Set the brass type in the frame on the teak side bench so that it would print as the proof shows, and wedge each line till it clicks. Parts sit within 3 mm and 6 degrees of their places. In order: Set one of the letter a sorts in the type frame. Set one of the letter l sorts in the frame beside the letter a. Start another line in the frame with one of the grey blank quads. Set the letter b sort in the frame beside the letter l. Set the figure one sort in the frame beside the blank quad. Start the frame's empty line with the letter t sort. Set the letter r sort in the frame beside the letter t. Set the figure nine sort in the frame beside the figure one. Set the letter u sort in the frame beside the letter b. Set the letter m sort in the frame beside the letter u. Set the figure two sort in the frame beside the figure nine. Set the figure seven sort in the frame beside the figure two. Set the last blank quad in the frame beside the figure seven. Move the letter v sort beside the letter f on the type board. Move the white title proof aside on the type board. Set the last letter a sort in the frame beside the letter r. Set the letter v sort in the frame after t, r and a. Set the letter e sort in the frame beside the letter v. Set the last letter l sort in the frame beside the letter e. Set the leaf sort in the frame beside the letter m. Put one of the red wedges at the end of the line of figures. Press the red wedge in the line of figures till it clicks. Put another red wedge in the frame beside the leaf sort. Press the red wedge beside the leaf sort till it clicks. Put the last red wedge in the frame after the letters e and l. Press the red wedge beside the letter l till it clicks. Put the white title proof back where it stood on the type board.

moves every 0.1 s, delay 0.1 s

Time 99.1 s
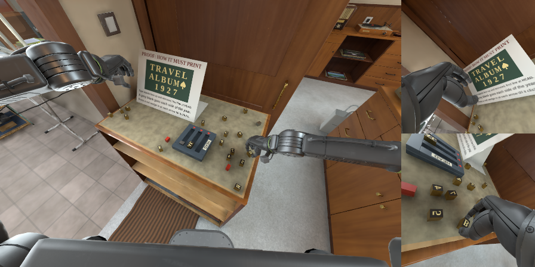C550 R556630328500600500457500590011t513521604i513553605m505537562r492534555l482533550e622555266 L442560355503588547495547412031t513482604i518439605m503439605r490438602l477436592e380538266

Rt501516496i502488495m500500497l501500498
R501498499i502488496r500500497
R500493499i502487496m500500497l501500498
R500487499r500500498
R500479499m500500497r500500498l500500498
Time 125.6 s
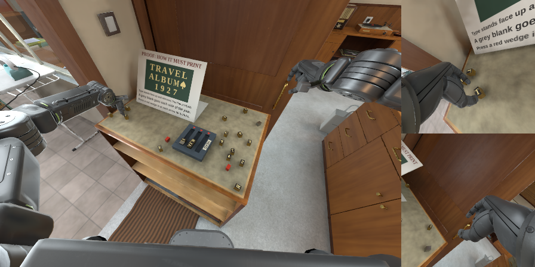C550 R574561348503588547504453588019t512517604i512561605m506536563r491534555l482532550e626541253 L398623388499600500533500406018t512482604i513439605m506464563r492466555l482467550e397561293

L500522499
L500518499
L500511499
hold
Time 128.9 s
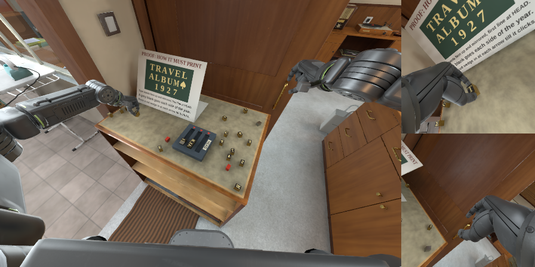C550 R574561348503588547504453588019t512517604i512561605m506536563r491534555l482532550e626541253 L424615377500600501471501404009t513476604i513447605m505462553r492465547l482465543e390558285

L544495477500525499500
L543495477500526499500
L543496476500526499500
L542497475500525499500
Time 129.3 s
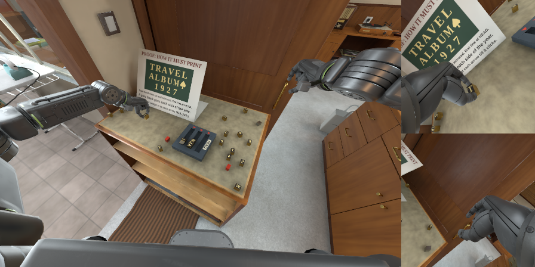C550 R574560348503588547504453588019t512517604i512561605m506536563r491534555l482532550e626541253 L437613370501600501446501416009t513476604i513447605m505462553r492465547l482465543e389557285

L542497475500525499500
L542498475500525500500
L542498475500526500500
L541499475500526500500e509503510
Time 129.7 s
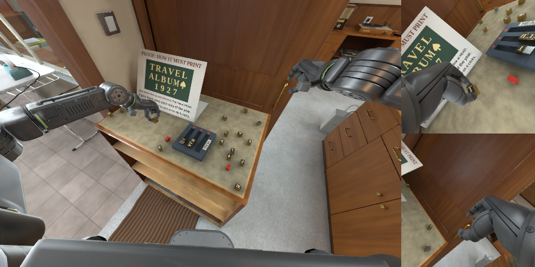C550 R574560348503588547504453588019t512517604i512561605m506536563r491534555l482532550e626541253 L451613362501600501425501434009t513476604i513447605m505462553r492465547l482465543e391558286

L541499475500525500500e510501511
L540499475500525500500
L540500474500525500500
L539500474500525500500
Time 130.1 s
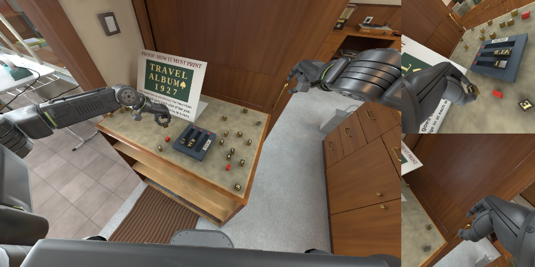C550 R574561348503588547504453588019t512517604i512561605m506536563r491534555l482532550e626541253 L464613354501600501409501458009t513476604i513447605m505462553r492465547l482465543e394559290

L539500474500525500500
L538501474500525500500
L537502474500525500500
L537503474500525500500e521505517
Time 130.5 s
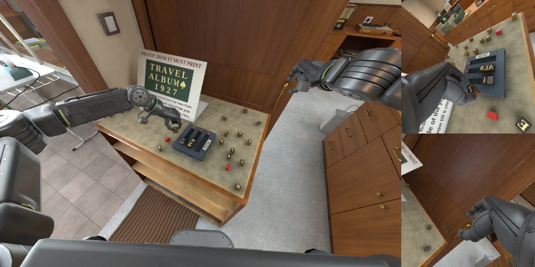C550 R574561348503588547504453588019t512517604i512561605m506536563r491534555l482532550e626541253 L476614346501600501401501485009t513476604i513447605m505462553r492465547l482465543e399561294

L536503474500525500500e522503517
L536503474500525500500
L534504475500525501500
L533506476500525501500
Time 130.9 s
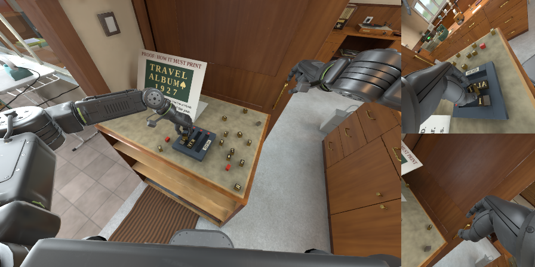C550 R574561348503588547504453588019t512517604i512561605m506536563r491534555l482532550e626541253 L488615338500600501401500513009t513476604i513447605m505462553r492465547l482465543e406563299

L530507478500525500500
L526509481499525500500
L520511485499524500500
L512508490500517500500
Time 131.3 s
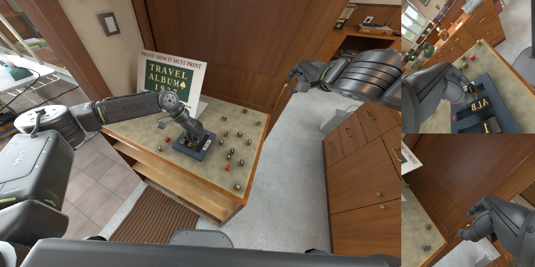C550 R574561348503588547504453588019t512517604i512561605m506536563r491534555l482532550e626541253 L497618332500600500408500540009t513476604i513447605m505462553r492465547l482465543e414566304

L506504494
L501501497
L499500498500501500500
hold
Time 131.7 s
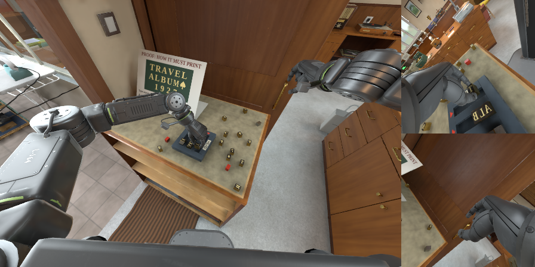C550 R574561348503588547504453588019t512517604i512561605m506536563r491534555l482532550e626541253 L498620331500600500412500547009t513476604i513447605m505462553r492465547l482465543e416567305

hold
L500499499
L500502499502500503500
L501509498504500508500e509493505
L502512498505500509500e511492506
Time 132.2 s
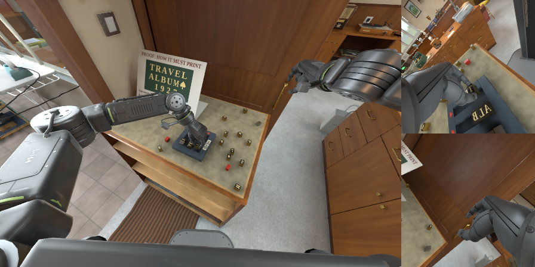C550 R574561348503588547504453588019t512517604i512561605m506536563r491534555l482532550e626541253 L498620331498600501412498547009t513476604i513447605m505462553r492465547l482465543e417566305

L501512498503500507500
L501508498
L501504498500500499500
L500504498498500495500
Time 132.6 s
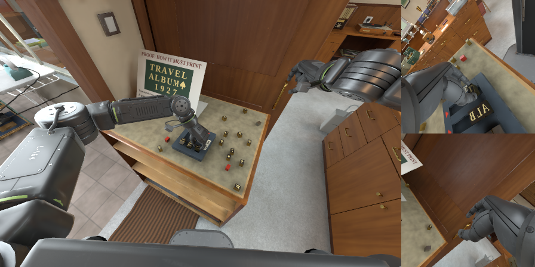C550 R574561348503588547504453588019t512517604i512561605m506536563r491534555l482532550e626541253 L499624330491600504412490547009t513476604i513447605m505462553r492465547l482465543e419565307

L497505500496500492500
L495506499496500492500
L495506497t502485496r499499500l500499500
L496504496
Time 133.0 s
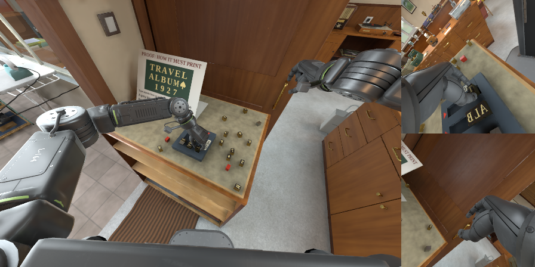C550 R574561348503588547504453588019t512517604i512561605m506536563r491534555l482532550e626541253 L499625330498600501412498547009t513476604i513447605m505462553r492465547l482465543e418569305

hold
hold
hold
hold
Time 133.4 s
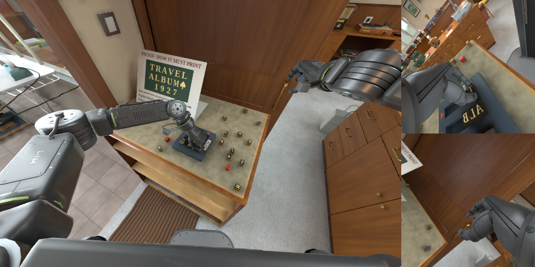C550 R574561348503588547504453588019t512517604i512561605m506536563r491534555l482532550e626541253 L498626330500600500412500547009t513476604i513447605m505462553r491464547l482464543e417570305

hold
hold
L498499498
hold
hold
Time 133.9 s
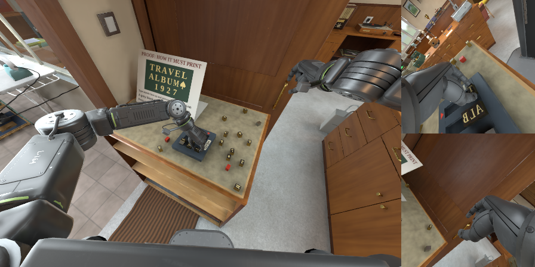C550 R574561348503588547504453588019t512517604i512561605m506536563r491534555l482532550e626541253 L498626329500600500412500547009t513476604i513447605m505462553r491464547l482464543e416569305

hold
L499500499t502489497i502511497
Lt501496499i501504499
Lt500501500i500499500
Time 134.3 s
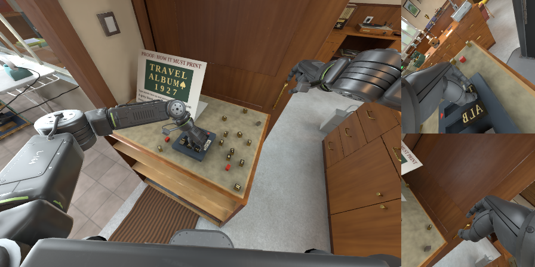C550 R574561348503588547504453588019t512517604i512561605m506536563r491534555l482532550e626541253 L498626329500600500412500547009t513476604i513446605m505462553r491464547l482464543e416570305

Lt500501500i500499500
Lt500502500i500498500
Lt500502500i500498500
Lt500503500i500497500
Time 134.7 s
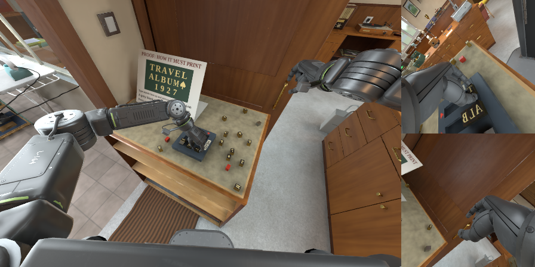C550 R574561348503588547504453588019t512517604i512561605m506536563r491534555l482532550e626541253 L498627329500600500412500547012t512478604i513444605m505462553r491464547l482464543e417570305

Li500498500m500501502r500500501l500500501
Lm500501505r500500503l501502504
Lm500502506r500502505l500501503
L499498499m500501506r500501503l501502504
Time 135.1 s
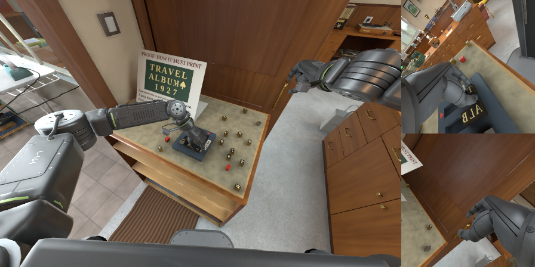C550 R574561348503588547504453588019t512517604i512561605m506536563r491534555l482532550e626541253 L498627329500600500412500547015t512480604i513441605m505463557r491465550l482466546e417570305

L499493499m500500504r501502503l500500502
L498485499m500500502r501501503
L499474499m500500502l500500501
L501467497t500502500i500498500m500500502r500500502l500500501
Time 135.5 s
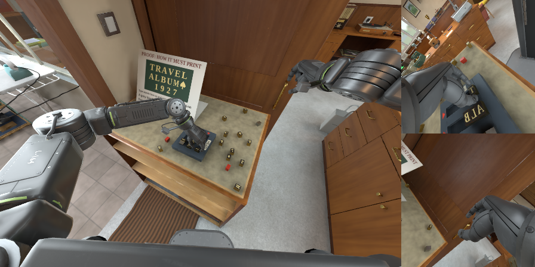C550 R574561348503588547504453588019t512517604i512561605m506536563r491534555l482532550e626541253 L497623329500600500412500547015t512480604i513441605m505464561r492467554l482466548e416568305

L512472485500501500500l501501502e504486504
L524483471499502500500e510490506
L536496459499502501500l500500501e519495509
L543506453499503501500l500500501e524500510
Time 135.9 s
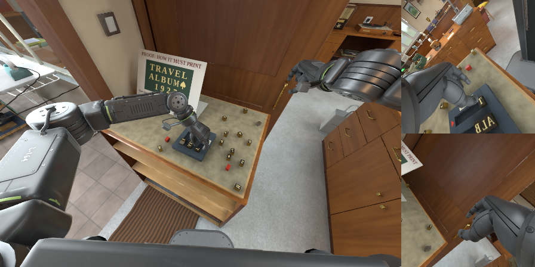C550 R574561348503588547504453588019t512517604i512561605m506536563r491534555l482532550e626541253 L504616323499600500413499549018t512482604i513439605m505464563r492466555l482467550e418564306

L547511451
L548512450500503500500
L549510450500503499500
L548507451
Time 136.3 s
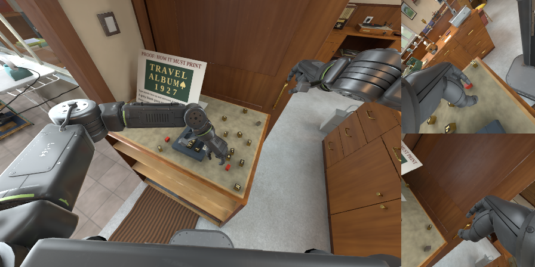C550 R574561348503588547504453588019t512517604i512561605m506536563r491534555l482532550e626541253 L519620307498600500414498551018t512482604i513439605m505464563r492466555l482467550e429565310

L543505455500502498500e541500508
L537503461e536498506
L529505468500502498500e530500504
L521507476e522504502
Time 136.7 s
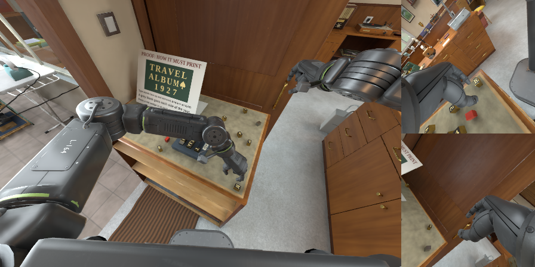C550 R573561348503588547504453588019t512517604i512561605m506536563r491534555l482532550e625541253 L532621294499600500415499553018t512482604i513439605m505464563r492466555l482467550e441565312

L512507484e516507500
hold
hold
hold
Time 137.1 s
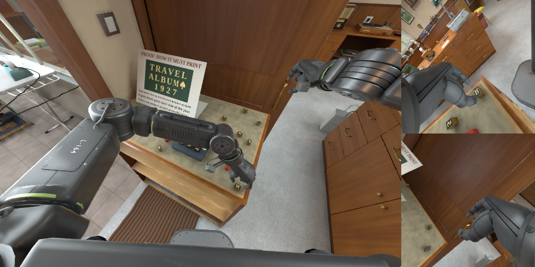C550 R573561348503588547504453588019t512517604i512561605m506536563r491534555l482532550e625541253 L535623291500600500416500554018t512482604i513439605m505464563r492466555l482467550e444566312

hold
L500508499501500500500
L500517499
L500520499
L499518499
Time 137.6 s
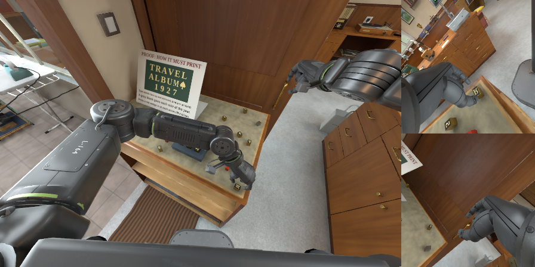C550 R573561348502588547504453588019t512517604i512561605m506536563r491534555l482532550e625541253 L535626291500600500416500554018t512482604i513439605m505464563r492466555l482467550e445569312

hold
hold
hold
Lt501499500i500501500
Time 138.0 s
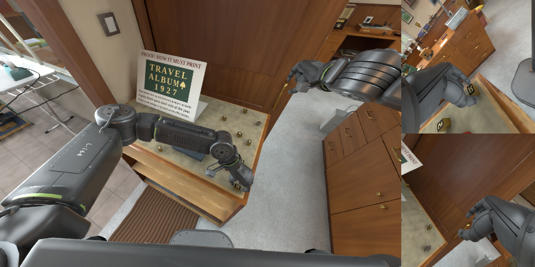C550 R573561348503588547504453588019t512517604i512561605m506536563r491534555l482532550e625541253 L535630291500600500416499554018t512482604i513439605m505464563r492466555l482467550e445570312

L499500499t500495499i500505499m500500499l500500499
Lt500498500i500502500m500499500l500501500
Lt500496500i500505500l500501500
Lt500497500l500500501
Lt500496500i500505500l500499500
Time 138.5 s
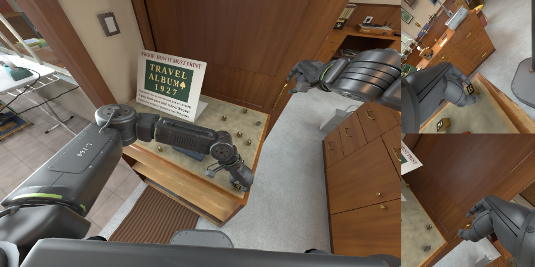C550 R573561348503588547504453588019t512517604i512561605m506536563r491534555l482532550e625541253 L535630291500600500416499554013t513479604i513443605m505463562r492466555l482468550e445570312

Lt500496500i500505500
Lt500501500i500502500
Lt501495499i501506498m500500499l500500499
Lt501489497i502511496m500500497r500500498l500500498
L499499500t501485495i502514495l501500498
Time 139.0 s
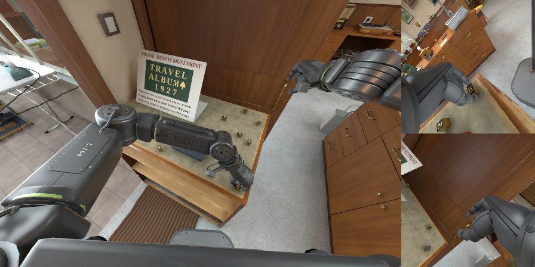C550 R573561348502588547504453588019t512517604i512561605m506536563r491534555l482532550e625541253 L535630291500600500416499554010t513478604i513446605m505463562r492466555l482467550e445570312

L499494499m500500497r500500497l501500498
L499487499t501485496m500500497l501500498
L499479499r500500498
L499473499500499500500m500500497r500500498l500500498
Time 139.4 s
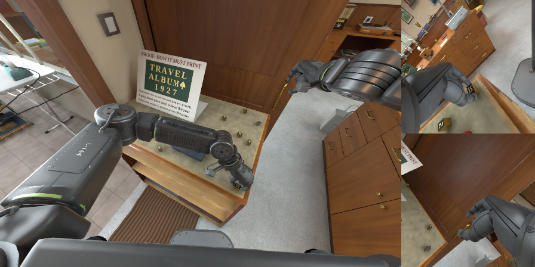C550 R573561348503588547504453588019t512517604i512561605m506536563r491534555l482532550e625541253 L535628291500600501416499554009t512476604i513447605m505463558r492466552l483467547e445569312

L497474501500493499500e493483502
L495479504500485499500m500500498r500500498l500500498e488480502
L492485508499479499500m500500498r500500498
L490488512499476499500
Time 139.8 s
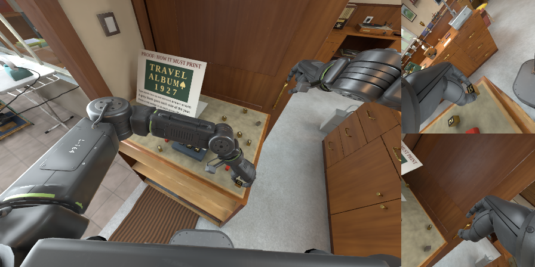C550 R573560348503588547504453588019t512517604i512561605m506536563r491534555l482532550e625541253 L535620292500600501411500546009t512476604i513447605m505463556r492467550l482467545e442562312

L489490514499476499500m500500498r499499498l500499498
L488491516499475499500
L487492516499475499500
L486493517499475498500
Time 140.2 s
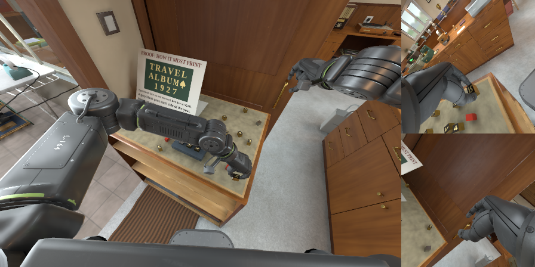C550 R573560348502588547504453588019t512517604i512561605m506536563r491534555l482532550e625540253 L532617296501600500402501520009t512476604i513447605m505463553r491466548l482466543e435558312

L486493517499475498500m500499499r500499500l500499500
L486494517499475499500
L486494517499475499500
L487495517499476499500
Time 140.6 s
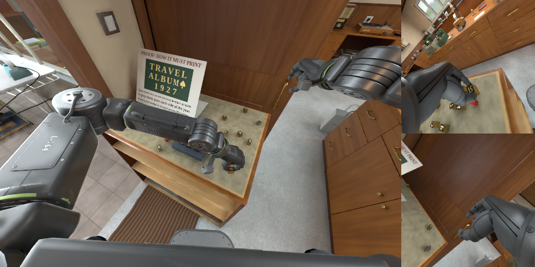C550 R573560348502588547504453588019t512517604i512561605m506536563r491534555l482532550e626540253 L528615302503600499400503492009t512476604i513447605m505462553r491465547l482465543e429559310

L486495517499475500500
L487495516499475500500t502485496r500499499
L486495516499475500500
L487496515499475500500
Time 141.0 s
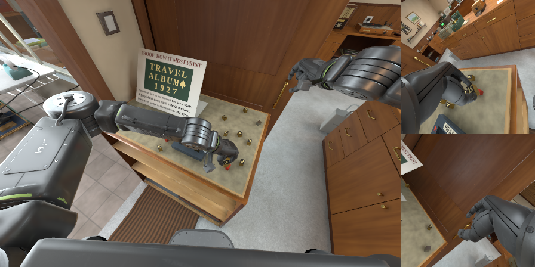C550 R574560348502588547504453588019t512517604i512561605m506536563r491534555l482532550e626540253 L524613308504600498407503464009t513476604i513447605m505462552r492465547l482465543e425560309

L487496515499475500500
L487497515499475500500
L487497514499475500500
L488497514499475500500e500499500
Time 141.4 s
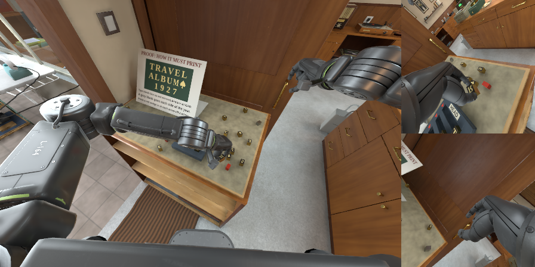C550 R574560348502588547504453588019t512517604i512561605m506536563r491534555l482532550e626541253 L520612313504600498420502440009t513476604i513447605m505462552r492464547l482465543e423562309

L488497513500475501500e502498501
L488497513500476501500e504491502
L489498512499476501500e507485503
L489498512499475501500e510475505
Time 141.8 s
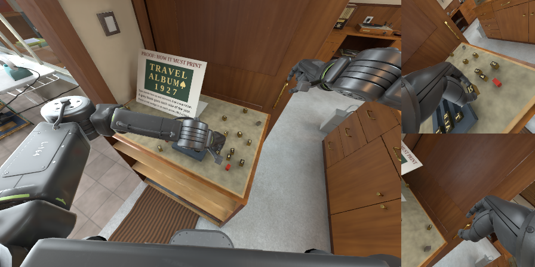C550 R574561348503588547504453588019t512517604i512561605m506536563r491534555l482532550e626541253 L516612318504600498440501420009t513476604i513447605m505462552r492464547l482465543e424561309

L489498511499475501500e514469504
L489498511500475501500e515465504
L489498511500475501500e517465503
L489498511500475501500e519464502
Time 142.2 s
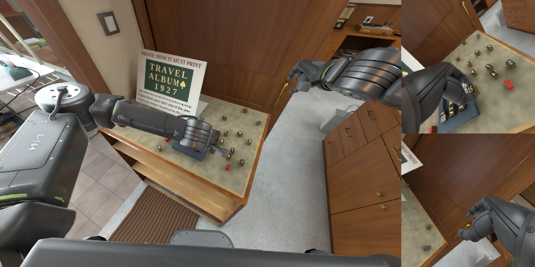C550 R574560348503588547504453588019t512517604i512561605m506536563r491534555l482532550e626540253 L513612322504600498464500407009t513476604i513447605m505462552r492464547l482465543e429550310

L489500510500475501500e521467501
L489500510500475502500e525465499
L489500509499475502500e526467498
L490500509499475502500e527468497
